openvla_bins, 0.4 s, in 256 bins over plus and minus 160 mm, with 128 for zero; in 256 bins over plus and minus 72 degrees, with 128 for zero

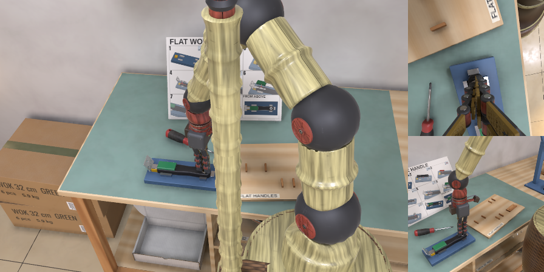R 0 96 1363, 6 71 70, -35 67 -65, 0. Camera 1080, -6 -71 -70

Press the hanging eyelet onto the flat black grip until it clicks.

127 124 124 128 128 128 66
